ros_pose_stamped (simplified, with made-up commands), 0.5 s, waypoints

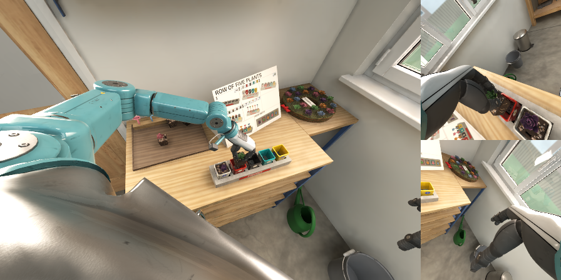R 370 -291 293, 0 0 -100, 95 -31 0, 96, tips 15 -12 123, 21 106 124, 4 106 125. L 426 107 140, -1 -1 -100, -42 91 0, 12, tips 16 -31 124, 21 -56 125, 4 -61 125. Base. Head 32 52. Camera 90 40 655, 53 33 -78, 53 -85 0
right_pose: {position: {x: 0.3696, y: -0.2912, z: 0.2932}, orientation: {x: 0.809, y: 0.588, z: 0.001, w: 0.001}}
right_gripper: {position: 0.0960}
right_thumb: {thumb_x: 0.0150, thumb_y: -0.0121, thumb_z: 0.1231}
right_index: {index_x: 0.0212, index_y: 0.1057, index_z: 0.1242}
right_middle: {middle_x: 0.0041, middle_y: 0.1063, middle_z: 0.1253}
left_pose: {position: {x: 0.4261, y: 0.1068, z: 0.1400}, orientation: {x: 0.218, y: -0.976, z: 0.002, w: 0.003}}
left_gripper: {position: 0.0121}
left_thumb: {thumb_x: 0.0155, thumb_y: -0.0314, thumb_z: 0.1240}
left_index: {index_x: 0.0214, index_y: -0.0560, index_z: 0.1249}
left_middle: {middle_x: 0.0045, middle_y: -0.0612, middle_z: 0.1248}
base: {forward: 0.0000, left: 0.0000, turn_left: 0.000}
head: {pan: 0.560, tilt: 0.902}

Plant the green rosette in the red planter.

right_pose: {position: {x: 0.3695, y: -0.2910, z: 0.2932}, orientation: {x: 0.809, y: 0.588, z: 0.001, w: 0.001}}
right_thumb: {thumb_x: 0.0150, thumb_y: -0.0120, thumb_z: 0.1231}
right_index: {index_x: 0.0212, index_y: 0.1056, index_z: 0.1243}
left_pose: {position: {x: 0.4249, y: 0.1070, z: 0.1048}, orientation: {x: 0.229, y: -0.973, z: 0.009, w: -0.008}}
left_gripper: {position: 0.0000}
left_thumb: {thumb_x: 0.0163, thumb_y: -0.0397, thumb_z: 0.1220}
left_index: {index_x: 0.0211, index_y: -0.0520, index_z: 0.1238}
left_middle: {middle_x: 0.0039, middle_y: -0.0581, middle_z: 0.1230}
base: {forward: -0.0001, left: 0.0000, turn_left: 0.000}
